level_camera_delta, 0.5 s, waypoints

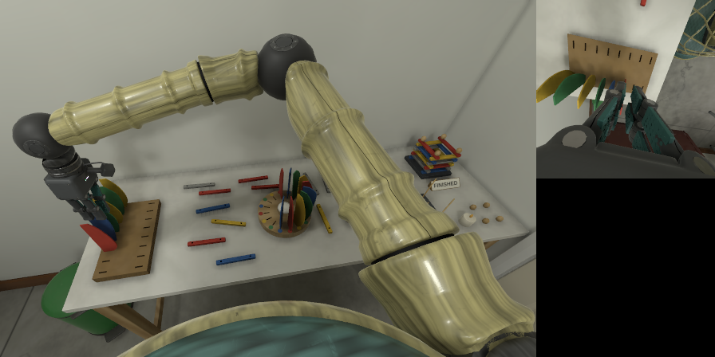R -445 516 372, -7 100 -4, 7 -4 -100, 12. Base. Camera 729, 0 73 69, 100 0 0

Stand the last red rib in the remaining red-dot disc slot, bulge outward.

R467517498500489500500 B500500500
